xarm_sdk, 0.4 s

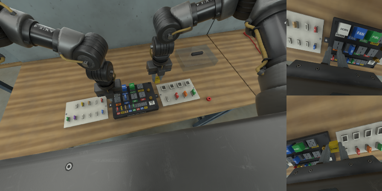R 477 -144 104, 0 -1 -100, 7 -100 1, 27. L 405 96 86, 0 0 -100, 6 -100 0, 19. Base. Camera 116 -9 603, 47 -8 -88, -16 -99 0
right.set_servo_cartesian([477.4, -144.3, 103.7, 179.7, 0.0, 3.7])
right.set_gripper_position(206)
left.set_servo_cartesian([404.6, 95.6, 85.7, -180.0, 0.3, 3.6])
left.set_gripper_position(148)
base.move(0.0, 0.0, 0.0)

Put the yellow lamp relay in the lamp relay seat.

right.set_servo_cartesian([481.9, -55.4, 97.9, 179.9, -0.2, 3.7])
right.set_gripper_position(1)
left.set_servo_cartesian([437.2, 171.0, 64.2, -179.8, 0.2, 3.5])
